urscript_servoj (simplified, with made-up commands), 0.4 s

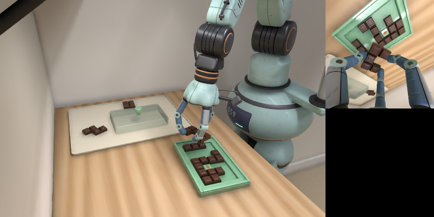R joints -26 19 127 -8 18 10, 384 186 101, 18 8 -98, 90 39 20, 47, tips 0 -42 147, 21 15 147, -21 15 147. Torso joints 310. Base. Camera 670 684 484, -32 -82 -48, -94 35 2
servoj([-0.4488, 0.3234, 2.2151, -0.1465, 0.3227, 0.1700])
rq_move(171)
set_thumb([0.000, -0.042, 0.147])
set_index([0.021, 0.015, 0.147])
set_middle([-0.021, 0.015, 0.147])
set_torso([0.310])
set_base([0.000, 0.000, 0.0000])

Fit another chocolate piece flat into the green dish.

servoj([-0.6423, 0.4613, 2.0933, -0.1612, 0.4636, 0.7980])
rq_move(197)
set_thumb([0.000, -0.027, 0.144])
set_index([0.019, 0.006, 0.145])
set_middle([-0.019, 0.006, 0.145])
set_base([0.000, 0.000, 0.0001])
